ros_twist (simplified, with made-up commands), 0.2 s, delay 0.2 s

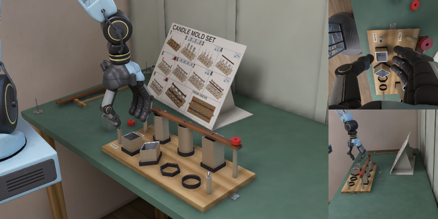R 474 92 128, 4 1 -100, 100 4 4, 51, tips 0 -38 176, 30 36 178, 0 36 178, -30 36 178. Base. Camera -112 -983 719, 50 75 -43, 82 -57 -5

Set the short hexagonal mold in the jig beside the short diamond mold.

twist: {linear: {x: 0.036, y: 0.212, z: 0.030}, angular: {x: 0.00, y: 0.00, z: -0.85}}
gripper: {position: 0.051}
thumb: {thumb_x: 0.000, thumb_y: 0.000, thumb_z: 0.000}
index: {index_x: 0.000, index_y: 0.000, index_z: 0.000}
middle: {middle_x: 0.000, middle_y: 0.000, middle_z: 0.000}
ring: {ring_x: 0.000, ring_y: 0.000, ring_z: 0.000}
cmd_vel: {linear: {x: 0.000, y: 0.000}, angular: {z: 0.00}}
